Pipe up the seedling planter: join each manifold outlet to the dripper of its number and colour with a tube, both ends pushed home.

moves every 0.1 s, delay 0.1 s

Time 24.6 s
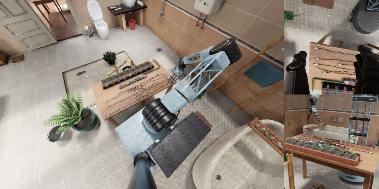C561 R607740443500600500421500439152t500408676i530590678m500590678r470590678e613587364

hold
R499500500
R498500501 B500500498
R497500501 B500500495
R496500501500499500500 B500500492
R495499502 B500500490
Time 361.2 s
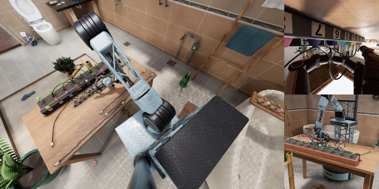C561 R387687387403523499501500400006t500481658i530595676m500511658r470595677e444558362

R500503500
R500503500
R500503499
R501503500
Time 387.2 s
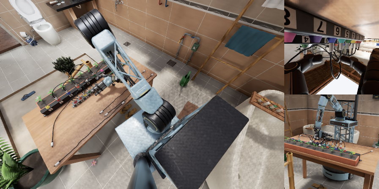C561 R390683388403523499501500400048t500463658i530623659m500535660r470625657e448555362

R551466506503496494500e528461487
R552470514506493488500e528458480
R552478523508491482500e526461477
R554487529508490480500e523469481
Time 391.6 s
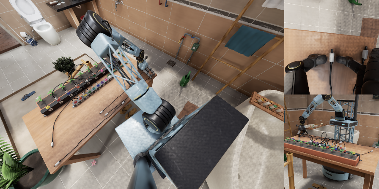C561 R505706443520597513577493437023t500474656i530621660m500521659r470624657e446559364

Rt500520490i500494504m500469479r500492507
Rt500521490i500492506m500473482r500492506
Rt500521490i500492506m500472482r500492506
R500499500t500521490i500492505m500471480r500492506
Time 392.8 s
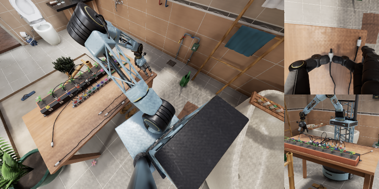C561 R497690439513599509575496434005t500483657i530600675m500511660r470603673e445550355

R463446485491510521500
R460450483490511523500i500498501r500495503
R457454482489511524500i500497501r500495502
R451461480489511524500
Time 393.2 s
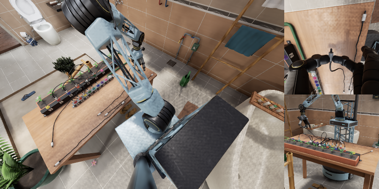C561 R480669432484599497563508423005t500483657i530599675m500511660r470600674e456534346

R447468478489511525500
R444476477488512526500i500498501r500498501
R442483476488512527500
R440491475489512526500e510497504
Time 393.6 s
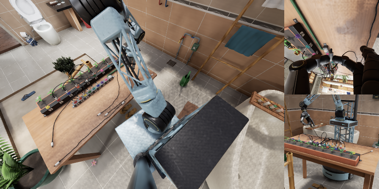C561 R457656422451586489545514412005t500483657i530596676m500511660r470596676e467525343

R439495474489512526500e503501506
R438500473489512526500
R438504474489512525500
R439508474490511524500
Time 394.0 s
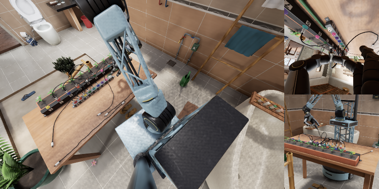C561 R431654412422562488524512404005t500483657i530595677m500511660r470595676e469524344

R439513474491511523500e481522517
R443525476491511522500
R448536478492510520500
R461548484495507514500
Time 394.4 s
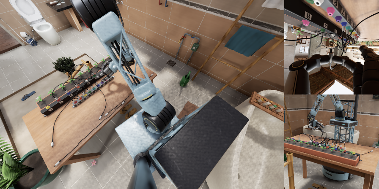C561 R406661402406534495507504400005t500483657i530594677m500511660r470595676e462533350

R474555489497504509500
R486550493498502505500
R494540497
R499523499
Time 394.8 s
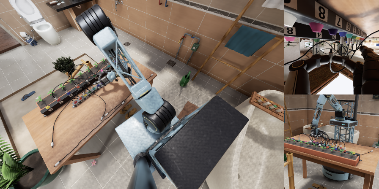C561 R396680397403523499501500400005t500483657i530594677m500511660r470595676e450553363

hold
hold
R500500500
hold
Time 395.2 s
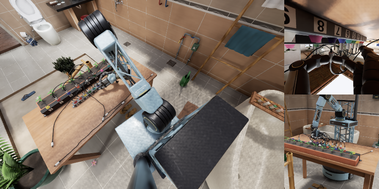C561 R396684397403523499501500400005t500483657i530594677m500511660r470595676e448558366

R499501500
R496505499
R492510499501500500500e491511500
R493510499
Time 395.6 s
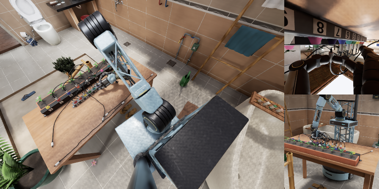C561 R395686397403523499501500400005t500483657i530594677m500511660r470595676e448559366

R498507499
R501503500
R501503501
R500503500
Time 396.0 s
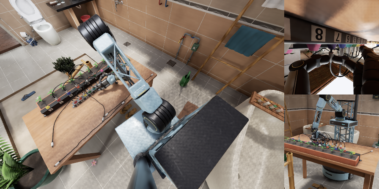C561 R394689397403523499501501400005t500483657i530594677m500511660r470595676e445562366

R500504500
hold
hold
R500502500
hold
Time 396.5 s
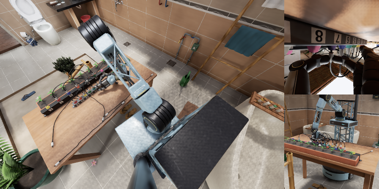C561 R394689397403523499501501400005t500483657i530594677m500511660r470595676e445563367

hold
R501504500
R501505500
R502506500
R503506500
R504507500
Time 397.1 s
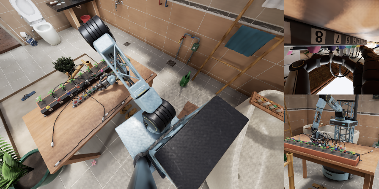C561 R394690397403523499501502400005t500483657i530594677m500511660r470595676e445563367

R505507500
hold
hold
hold
R502503501t500517489m500472479
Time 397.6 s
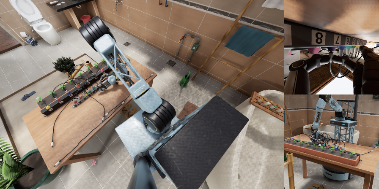C561 R394690397403522499501502400005t500483657i530594677m500511660r470595676e445564368

R500501500t500506497m500489494
Rt500499500m500499500
R500500500500500500500m500501500
R499497501t500499500
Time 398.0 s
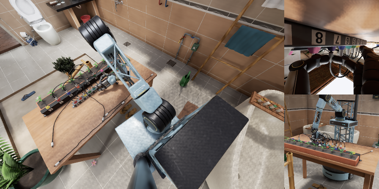C561 R394690397403523499501501400006t500482657i530594677m500512661r470595676e445563367

R499493501t500499500m500501500
R499491501499500500500t500497500m500503500
R499493501t500493500i500510495m500508499r500510495
R499496501t500492500i500517491m500510499r500517491
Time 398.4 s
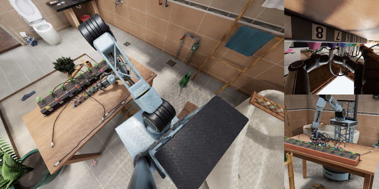C561 R394687397403523499501500400011t500480657i530595676m500514661r470595676e446562366

Rt500496500i500517490m500506499r500520488
Rt500500501i500516489m500502500r500516489
Ri500514489r500514490
Rt500504500i500513490m500499500r500511491
